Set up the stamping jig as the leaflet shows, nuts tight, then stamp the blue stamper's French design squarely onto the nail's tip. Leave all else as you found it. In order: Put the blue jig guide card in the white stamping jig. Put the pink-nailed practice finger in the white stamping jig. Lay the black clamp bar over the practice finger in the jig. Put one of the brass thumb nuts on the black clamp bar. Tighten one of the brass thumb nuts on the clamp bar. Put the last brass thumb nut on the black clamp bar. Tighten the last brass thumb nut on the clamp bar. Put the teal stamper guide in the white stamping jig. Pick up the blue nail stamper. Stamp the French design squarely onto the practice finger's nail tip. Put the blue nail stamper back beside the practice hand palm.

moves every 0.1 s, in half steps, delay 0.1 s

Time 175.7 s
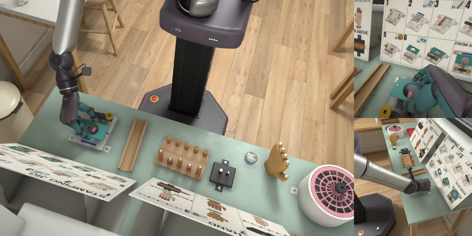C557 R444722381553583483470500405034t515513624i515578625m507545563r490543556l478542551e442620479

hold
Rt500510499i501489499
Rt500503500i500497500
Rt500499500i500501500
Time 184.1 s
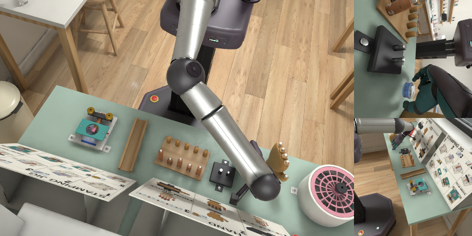C557 R578727362551578535444500583036t515512624i515581625m506544575r490540566l478539559e515648381

R498500501t500506500i500494500
Rt500512500i500488500
Rt500512500i500488500
Rt500501500i500499500
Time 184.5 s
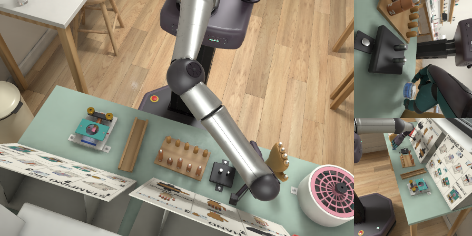C557 R578727362551579535444500583025t515519625i515574625m506544575r490540566l478539559e515648381

Rt500504499i500495499m500500498r500500499l501500499
Rt500510498i501490498m500500497r500500497l501500497
Rt501513497i502486497
Rm500500497r500500497
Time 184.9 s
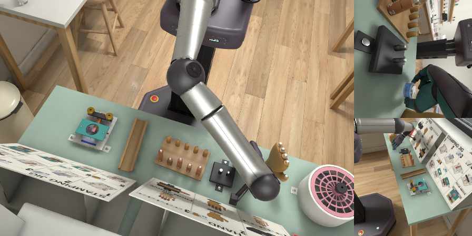C557 R578727362551579535444500583023t515521624i515572625m506544572r490540564l479539558e515648381

Rt501514497i501485497m500500497r500500497l500500498
Ri501486497m500500497l500500498
Rm500500497r500500497l500501498
Rm500500497r500500497l501501498
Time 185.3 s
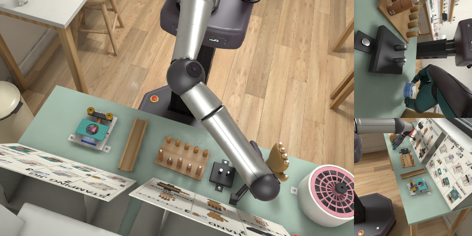C557 R578727362551579535444500583022t515521624i515572625m506544569r490540561l479539555e515648381

hold
R499496503m500500497r500501498l500501498
R499490503
R499480503m500500497r499501498l500501498
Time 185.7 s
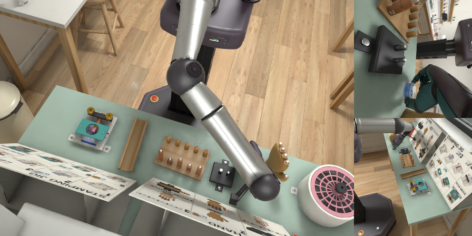C557 R578727362551579535444500583022t515521624i515572625m506544566r491540558l479541553e515648381

R498470501
R497452502
R497430502m500501499r500502499l500500499
R479412502498496501500
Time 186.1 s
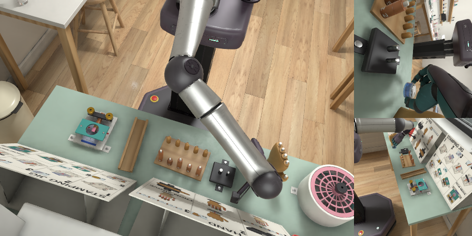C557 R578722362551579535444500583022t515521624i515572625m506544563r490541556l479542551e514646381

R450404500496490505500
R415410500491482511500
R390428498487474516500e451414509
R375444498485468520500e452410515
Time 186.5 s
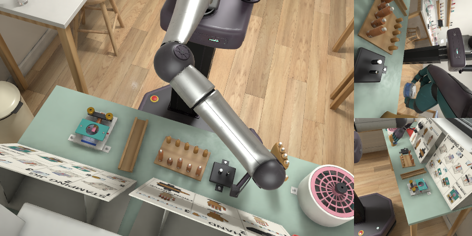C557 R569707361546582535439501579023t515521624i515572625m506545563r490543556l478542551e507636381

R371458498481464522500e451418521
R370468501479462522500e446432524
R374474503476462521500e444432531
R376476507475462520500e443434534
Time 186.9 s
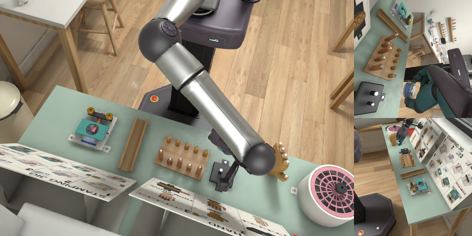C557 R547701361529590533424501565023t515521624i515572625m506545563r490543556l478541551e498622384

R379480507474462518500
R381482510475462517500
R382486512474460515500
R386488517473460514500
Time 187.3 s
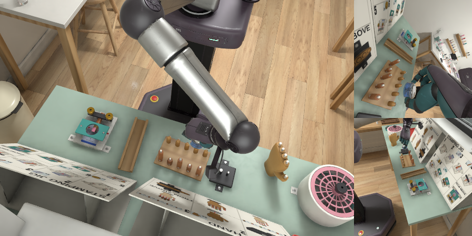C557 R527698361514596524412501547023t515521624i515572625m506545563r490543556l478541551e488611391

R389488518470462513500
R389490522469462511500
R390492524470462509500e434446581
R393494527470462506500e432450589
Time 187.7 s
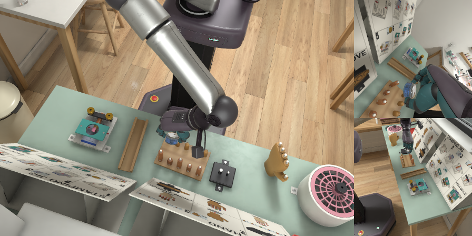C557 R508697363503600509404501526023t515521624i515572625m506545563r490543556l478541551e478600401

R395494530469462504500e434454598
R397496534469462504500e438454605
R399498537468462502500e442458614
R402500540468462500500e444460625
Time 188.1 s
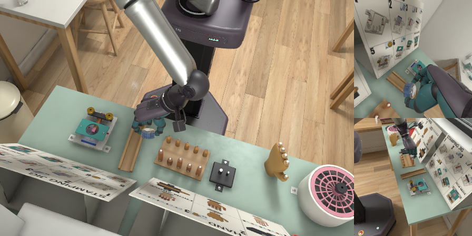C557 R490697367500600492400501504023t515521624i515572625m506545563r490543556l478541551e467592417

R403500542469462497500e447470635
R405500545469462497500e449478646
R406502547469462494500e453490655
R407504548469462494500e457504665
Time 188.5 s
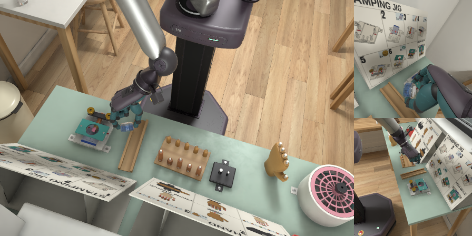C557 R474697373505597475402501483023t515521624i515572625m506545563r490543556l478541551e458587438

R407506551470462491500
R409508555469462490500
R410510556471462489500
R411512561469462487500
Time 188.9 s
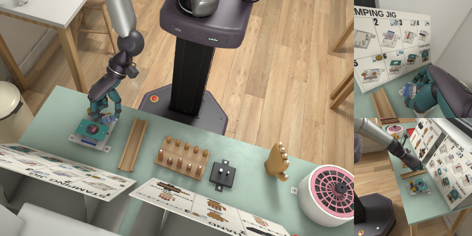C557 R459698380517591461408501461023t515521624i515572625m506545563r490543556l478541551e452588466

R413514564471462486500
R412516567473462485500
R411520568473462482500
R409524569475462481500
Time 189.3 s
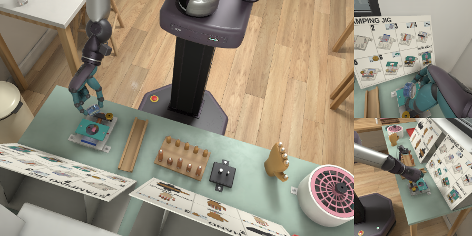C557 R446700389534582454419501442023t515521624i515572625m506545563r490543556l478541551e451599495

R408530572475462481500
R410540573477462480500e505618554
R411554572478464479500e496618522
R426572562483472482500e487608495
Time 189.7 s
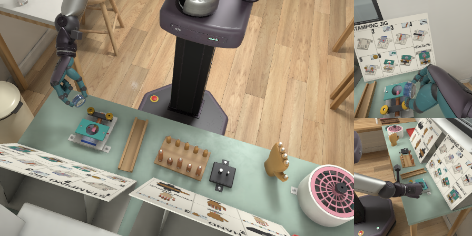C557 R431705401553570453433500426023t515521624i515572625m506545563r490543556l478541551e453618511

R453588544489482488500
R478586525496490493500
R492572510
R499552503
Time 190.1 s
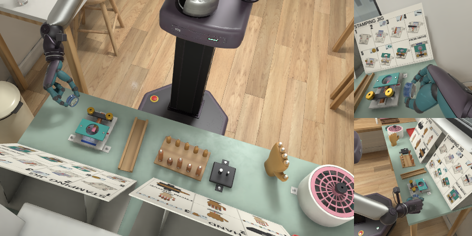C557 R423718408562564455441500419023t515521624i515572625m506545563r490543556l478541551e451635510

R500536500
R500524500
R502518499
R502512499
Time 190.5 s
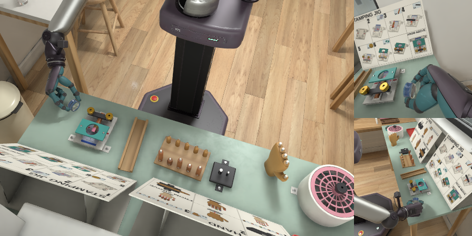C557 R423724408563563455442500419023t515521624i515572625m506545563r490543556l478541551e451641508

hold
R503502501t501507499i501493499
Rt499500500i500499500
Rt500498500i500502500
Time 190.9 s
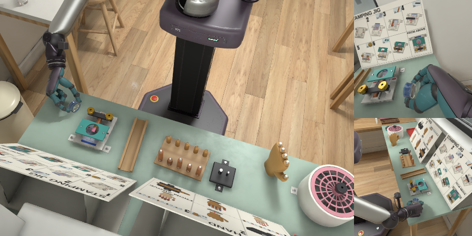C557 R423726408563564455442500419023t515521624i515572625m506545563r490543556l478541551e451642508

Rt500496500i500504500
Rt500496500i500504500
hold
Rt500498500i500502500m500499505r500498503l500499501
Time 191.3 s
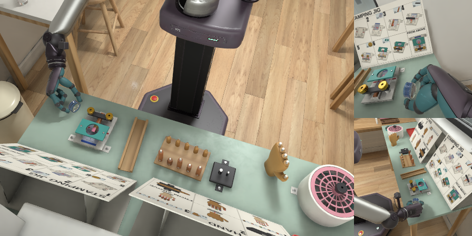C557 R423726408563564455442500419029t515517624i515576625m506545563r490543556l478541551e451642508

Ri500502500m500498507r500498506l500498505
Rt500499500m500498508r500499505l500499504
Rm500500506r500499503l501499506
Rm500501504r500500502
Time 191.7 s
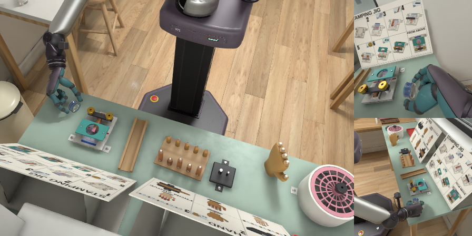C557 R423726408563564455442500419030t515515624i515578625m506543570r490541561l478540555e451642508

Rm500501503r500500502l501499504
Rr500500502l500500502
Rr500500502l500500502
Rr500500502
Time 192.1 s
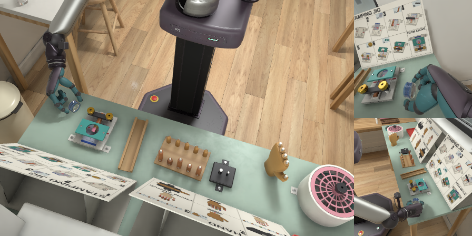C557 R423726408563564455442500419031t515515624i515579625m506544574r490541563l479539559e451642508

Rr500500502
hold
hold
R502500499
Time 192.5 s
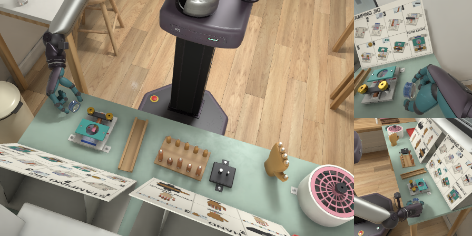C557 R423726408563564455442500419031t515515624i515579625m506544574r490540565l479539560e451642508

R503500498
hold
hold
hold
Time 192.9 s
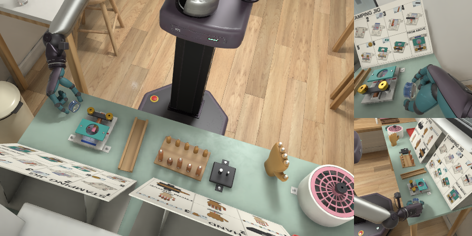C557 R423726408563564455442500419031t515515624i515579625m506544574r490540566l479539560e451642508

hold
R503498498503500505500
R503496498508500512500
R506494498513500520500
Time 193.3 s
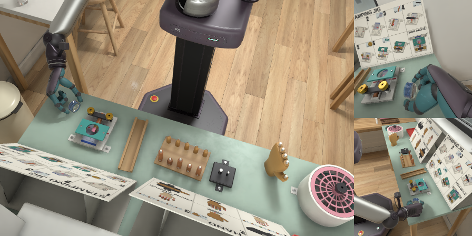C557 R423726408562565456442500419031t515515624i515579625m506544574r490540566l479539560e451642508

R508492497518500526500
R509492496522500533500
R508492494526500538500
R510494493527500540500
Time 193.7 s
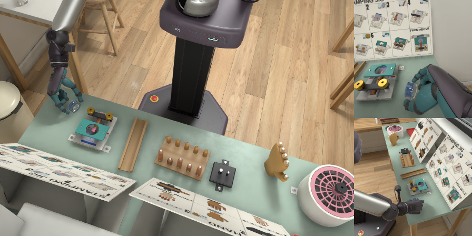C557 R424726407551578463442500419031t515515624i515579625m506544574r490540566l479539560e450634507

R510494493530500540500
R511494495530498540500
R511494495528498541500
R511496495527498540500
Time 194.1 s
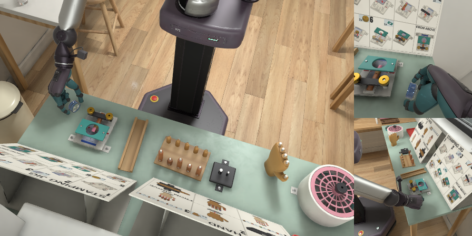C557 R424725407532592477442500419031t515515624i515579625m506544574r490540566l479539560e448619501

R513496494527500540500
R512496492527500540500
R512496492528500541500
R510496493528500541500
